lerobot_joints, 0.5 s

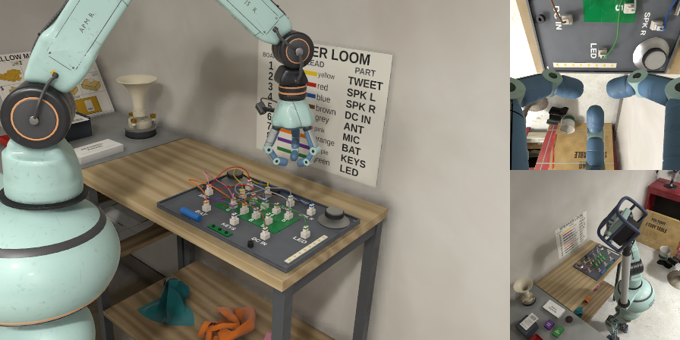R joints 35 24 103 1 46 -7, 400 -292 191, 1 -6 -100, 88 -48 4, 25, tips 0 -21 132, 18 10 132, -18 11 133. Torso joints 306. Base. Camera -412 -900 603, 69 61 -39, 67 -74 2
{"j1.pos": 34.9, "j2.pos": 24.2, "j3.pos": 103.1, "j4.pos": 1.1, "j5.pos": 45.7, "j6.pos": -6.6, "grip.pos": 18, "thumb_x.pos": 0.0, "thumb_y.pos": -20.8, "thumb_z.pos": 132.4, "index_x.pos": 18.0, "index_y.pos": 10.3, "index_z.pos": 132.4, "middle_x.pos": -17.6, "middle_y.pos": 10.5, "middle_z.pos": 132.7, "t1.pos": 305.8, "forward.pos": 0.0, "left.pos": 0.0, "turn_left.pos": 0.0}

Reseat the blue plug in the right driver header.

{"j1.pos": 47.1, "j2.pos": 12.6, "j3.pos": 120.8, "j4.pos": 5.4, "j5.pos": 42.2, "j6.pos": -21.6, "grip.pos": 18, "thumb_x.pos": 0.0, "thumb_y.pos": -20.5, "thumb_z.pos": 132.8, "index_x.pos": 17.8, "index_y.pos": 10.3, "index_z.pos": 132.4, "middle_x.pos": -17.8, "middle_y.pos": 10.4, "middle_z.pos": 132.4, "t1.pos": 305.8, "forward.pos": 0.0, "left.pos": 0.1, "turn_left.pos": 0.0}
